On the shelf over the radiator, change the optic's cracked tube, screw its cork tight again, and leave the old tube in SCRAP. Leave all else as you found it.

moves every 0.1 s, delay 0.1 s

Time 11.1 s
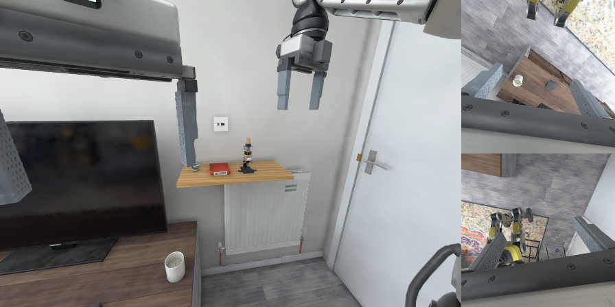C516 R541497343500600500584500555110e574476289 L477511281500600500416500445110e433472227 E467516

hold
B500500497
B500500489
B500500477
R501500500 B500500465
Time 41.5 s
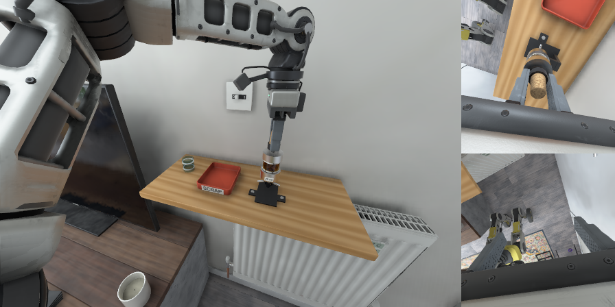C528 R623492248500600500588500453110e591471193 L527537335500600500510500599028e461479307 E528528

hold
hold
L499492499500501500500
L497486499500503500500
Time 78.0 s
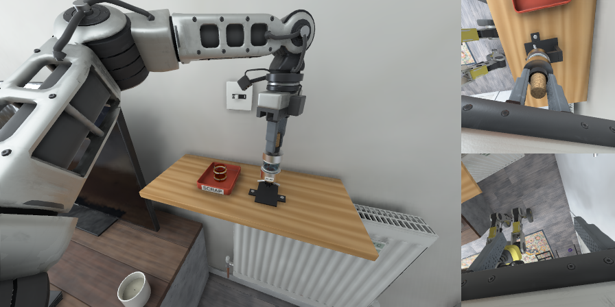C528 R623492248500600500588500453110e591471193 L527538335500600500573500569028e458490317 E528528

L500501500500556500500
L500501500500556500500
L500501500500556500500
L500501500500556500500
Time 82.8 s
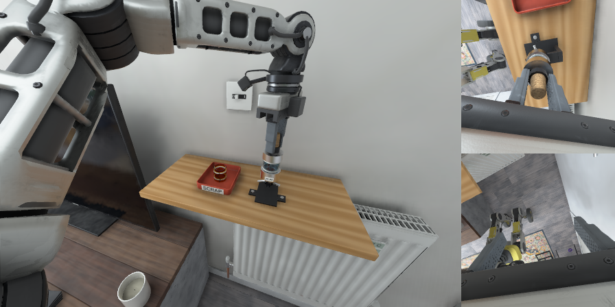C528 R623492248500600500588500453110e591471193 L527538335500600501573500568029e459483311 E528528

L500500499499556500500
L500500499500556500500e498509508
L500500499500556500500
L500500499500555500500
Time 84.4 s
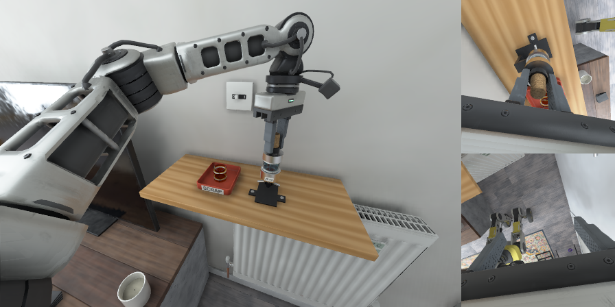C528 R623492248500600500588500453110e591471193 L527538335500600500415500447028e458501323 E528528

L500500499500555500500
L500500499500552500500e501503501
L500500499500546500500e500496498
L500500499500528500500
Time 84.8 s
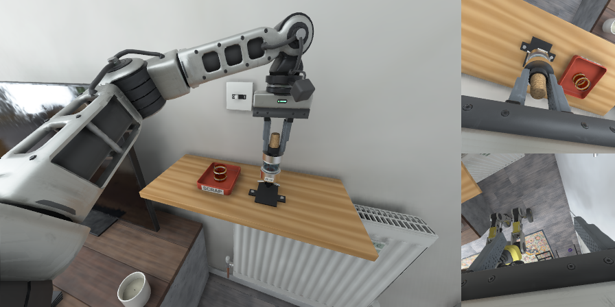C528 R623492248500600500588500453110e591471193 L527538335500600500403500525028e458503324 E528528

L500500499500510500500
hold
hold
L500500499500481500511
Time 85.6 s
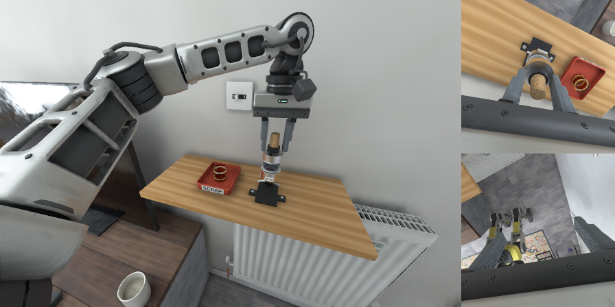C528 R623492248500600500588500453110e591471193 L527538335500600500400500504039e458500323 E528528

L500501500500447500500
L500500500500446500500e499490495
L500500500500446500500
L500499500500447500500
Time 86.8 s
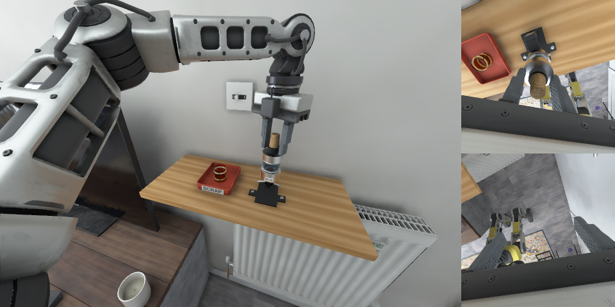C528 R623492248500600500588500453110e591471193 L527539335500600500571500430039e458489316 E528528

L500500500500447500500
L500500500500446500500
L500500500500446500500e503488488
L500500500500447500500e502491491
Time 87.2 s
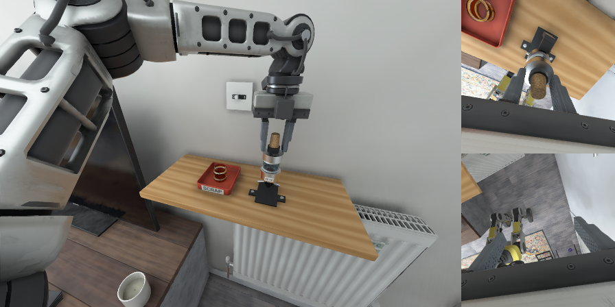C528 R623492248500600500588500453110e591471193 L527539335500600500600500503039e459485312 E528528

L500499500501447500500e501496496
L500500500500447500500e500500500
L500500500500447500500
L500500500500450500500
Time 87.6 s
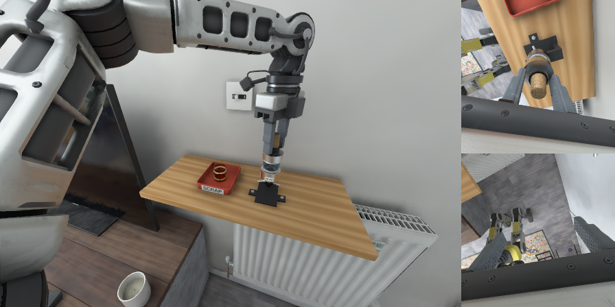C528 R623492248500600500588500453110e591471193 L527538335500600500568500573039e459482310 E528528

L500500500500459500461
L500500500500493500500
L500500500500528500500
L500500499500547500500
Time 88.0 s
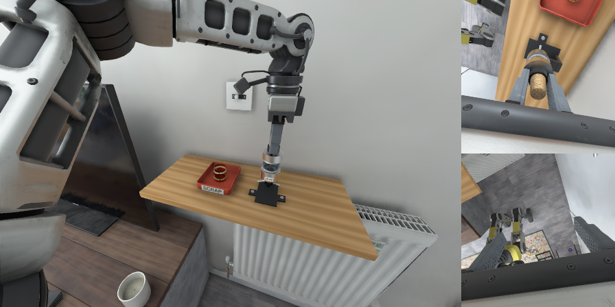C528 R623492248500600500588500453110e591471193 L527539335500600500525500597028e460480308 E528528

L500500499500553500500
L500500499500554500500
L500500499500555500500
L500500499499555500500
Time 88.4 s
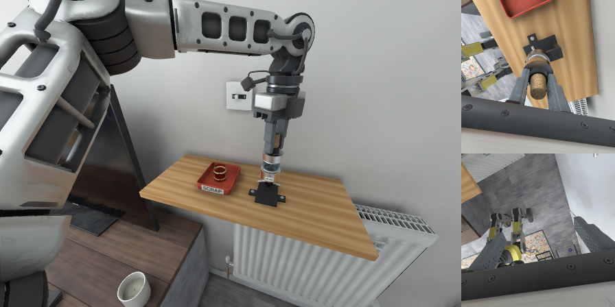C528 R623492248500600500588500453110e591471193 L527539335500600501584500554028e458485312 E528528

L500500499499554500500
L500500499500554500500e499509507
L500500499500555500500
L500500499500555500500
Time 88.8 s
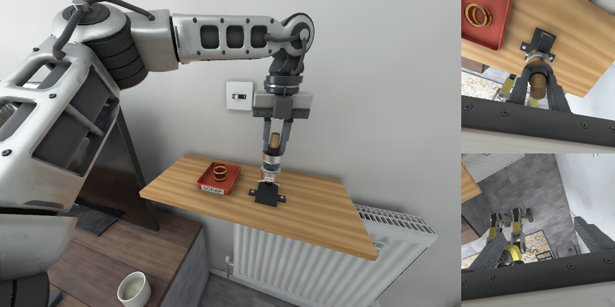C528 R623492248500600500588500453110e591471193 L527539335500600500597500475028e457490316 E528528

L500500499500555501500
L500500499500555501500e501508505
L500500499500554501500
L500500499500554500500
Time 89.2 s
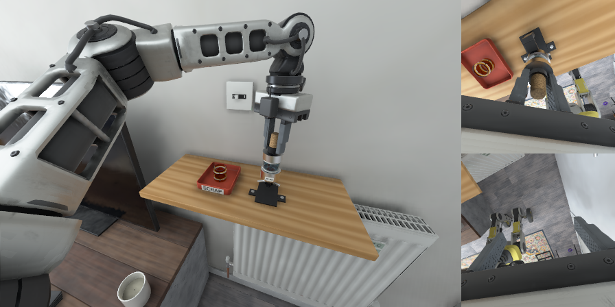C528 R623492248500600500588500453110e591471193 L527539335500600500547500412028e457494319 E528528

L500500499500555500500
L500500499500555500500e501507504
L500500499500554500500
L500500499500554500500
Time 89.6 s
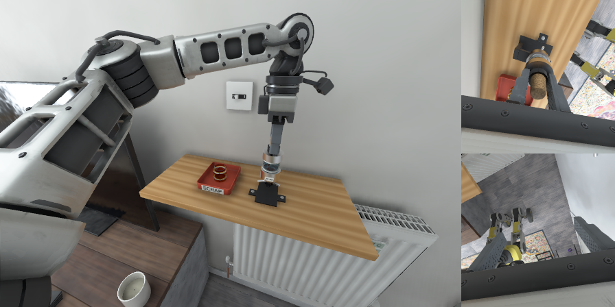C528 R623492248500600500588500453110e591471193 L527539335500600500468500405028e457498321 E528528

L500500499500555500500
L500500499500555500500
L500500499500555500500e501505503
L500500499500555500500
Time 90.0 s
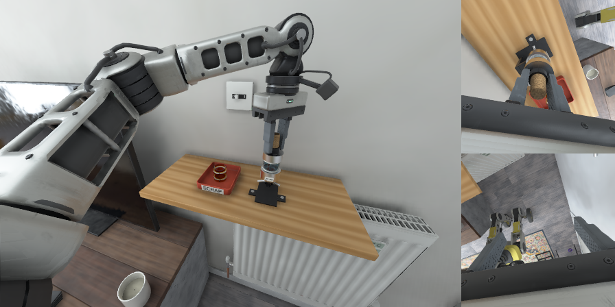C528 R623492248500600500588500453110e591471193 L527539335500600500409500458028e458502323 E528528

L500500500500553500500
L500500500500545500500e501500500
L500500500500535500500e499494497
L500500499500520500500
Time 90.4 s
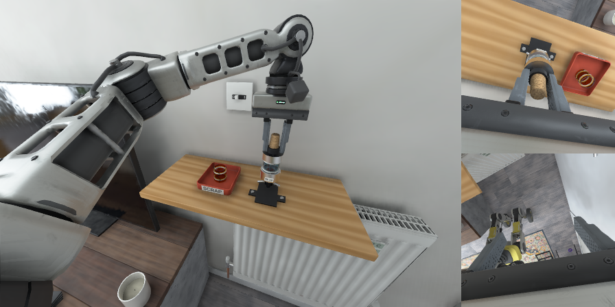C528 R623492248500600500588500453110e591471193 L527539335500600500405500532028e458504324 E528528

hold
hold
hold
L500500500500481500511
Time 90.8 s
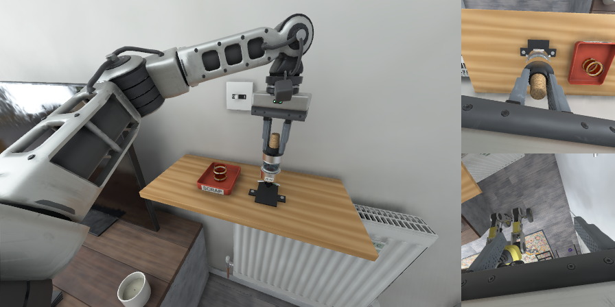C528 R623492248500600500588500453110e591471193 L527539335500600500413500549028e458502324 E528528

L500500500500462500500
L500500500500452500500
L500500500500448500500e498490495
L500500500500446500500
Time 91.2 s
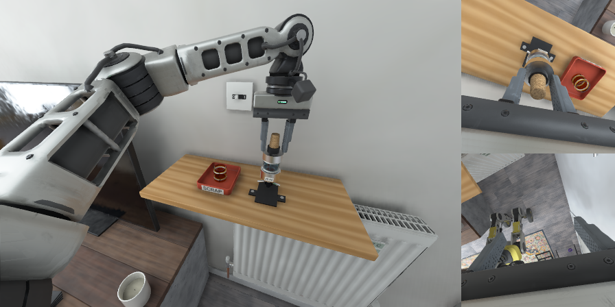C528 R623492248500600500588500453110e591471193 L527539335500600500400500505039e458501323 E528528

L500500500500446500500
L500500500500447500500
L500500500500447500500
L500500500500447500500e499490494
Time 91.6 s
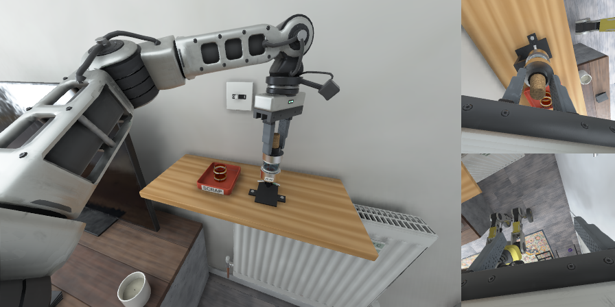C528 R623492248500600500588500453110e591471193 L527539335500600500427500431039e458497321 E528528

L500500500500447500500
L500499500500446500500
L500500500500446500500
L500500500501447500500e500489493
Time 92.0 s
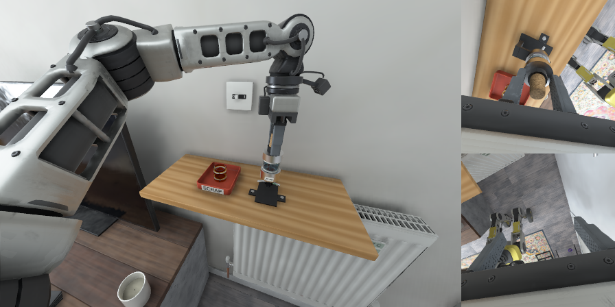C528 R623492248500600500588500453110e591471193 L527539335500600500499500400039e457493319 E528528

L500500500500447500500
L500500500500447500500
L500500500500447500500
L500500500500446500500e502488490
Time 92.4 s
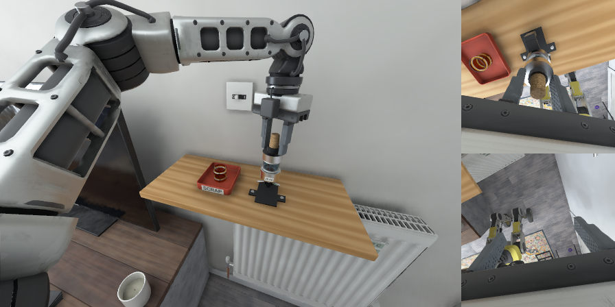C528 R623492248500600500588500453110e591471193 L527539335500600500571500430039e458489316 E528528

L500500500500446500500
L500499500500447500500
L500500500500447500500
L500500500500447500500
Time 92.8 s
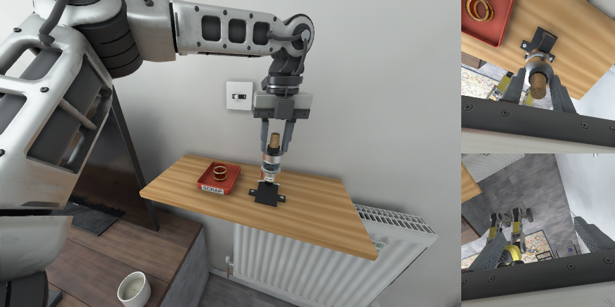C528 R623492248500600500588500453110e591471193 L527539335500600500600500502039e459485312 E528528

L500500500500447500500e502494495
L500500500500447500500e500498499
L500500500500447500500e501499499
L500500500500450500500
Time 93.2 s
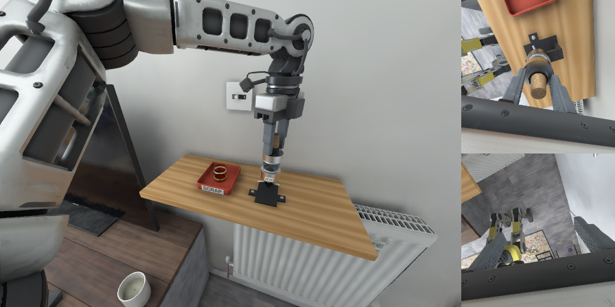C528 R623492248500600500588500453110e591471193 L527539335500600500568500573039e459482310 E528528

L500500500500459500461
L500500500500492500500
L500500499500526500500
L500500499500545500500
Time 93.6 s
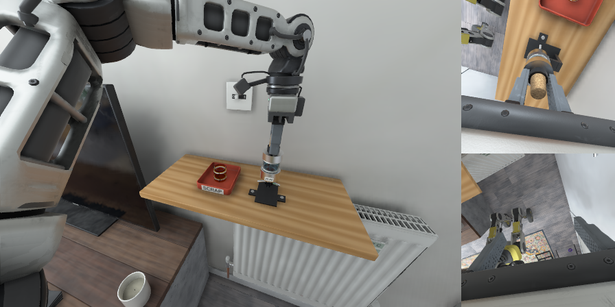C528 R623492248500600500588500453110e591471193 L527539335500600500525500597029e460481309 E528528

L500500499500552500500
L500500500500553500500
L500500500500553500500
L500500500500553500500e499508507
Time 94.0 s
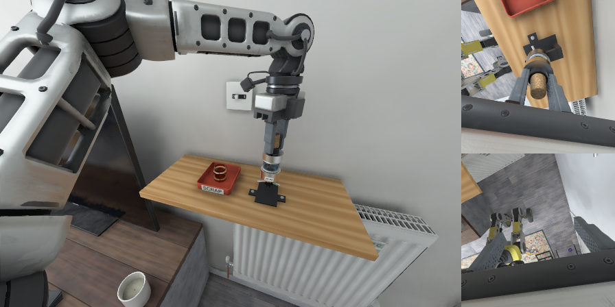C528 R623492248500600500588500453110e591471193 L527539335500600500583500556029e458485313 E528528

L500500500500553500500
L500500500500553501500
L500500500500553501500
L500500500500552500500
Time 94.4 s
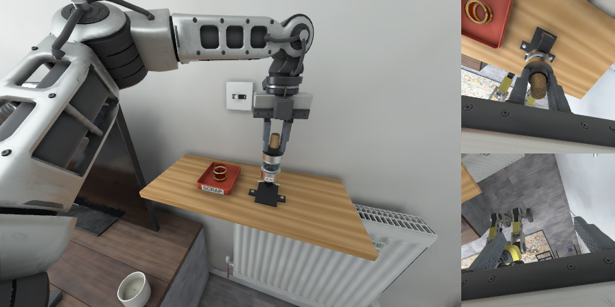C528 R623492248500600500588500453110e591471193 L527539335500600500598500480029e458490316 E528528

L500500500500552500500
L500500500500553500500e500507505
L500500499500553500500
L500501499500553500500
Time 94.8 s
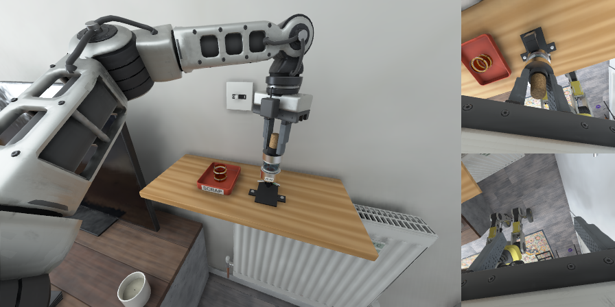C528 R623492248500600500588500453110e591471193 L527539335500600500554500416029e457494319 E528528

L500501499500553500500
L500501499500553500500
L500501499500553500500e501506503
L500501499500553500500
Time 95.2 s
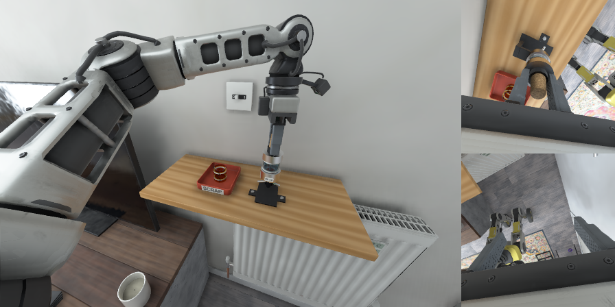C528 R623492248500600500588500453110e591471193 L527539335500600500478500402029e457498322 E528528

L500501499500553500500
L500501499500553500500
L500501499500553500500
L500501499500553500500
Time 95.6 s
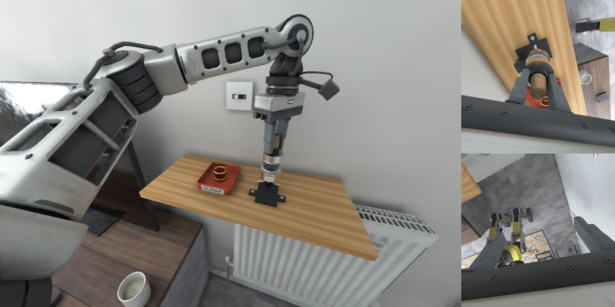C528 R623492248500600500588500453110e591471193 L527539335500600500415500447029e458501323 E528528

L500501499500552500500e501505502
L500501499500545500500
L500500500500535500500e500499500
L500500500500520500500
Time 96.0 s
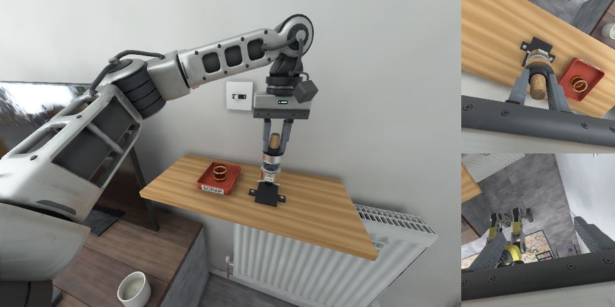C528 R623492248500600500588500453110e591471193 L527539335500600500401500517029e458504324 E528528

L500500500500508500500
hold
hold
L500500500500515500500
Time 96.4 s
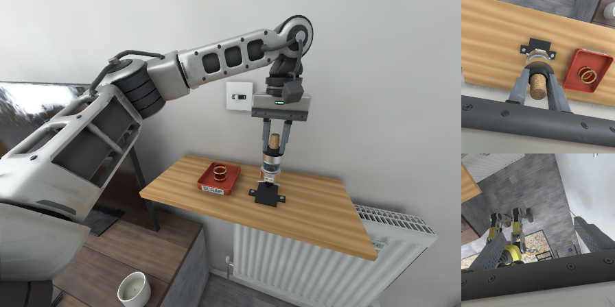C528 R623492248500600500588500453110e591471193 L527539335500600500406500533029e458504324 E528528

L500500500500529500500
L500500500500536500500
L500500500500538500500
L500500500500537500500
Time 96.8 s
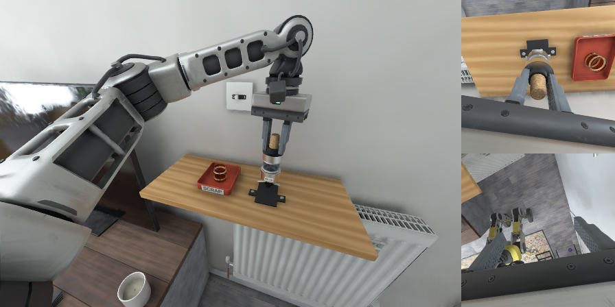C528 R623492248500600500588500453110e591471193 L527539335500600500422500563029e459505325 E528528

L500500500500534500500e501501500
L500500500500521500500
L500500499500508500500
hold
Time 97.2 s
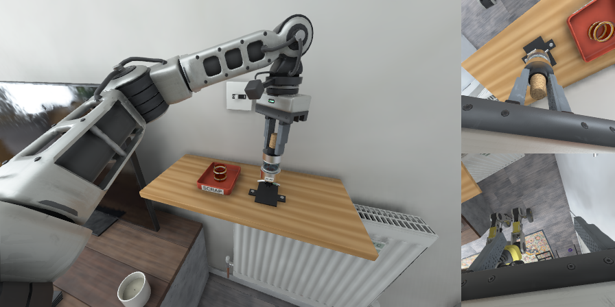C528 R623492248500600500588500453110e591471193 L527539335500600500456500590029e459506325 E528528

hold
L500500500500500500527
hold
hold
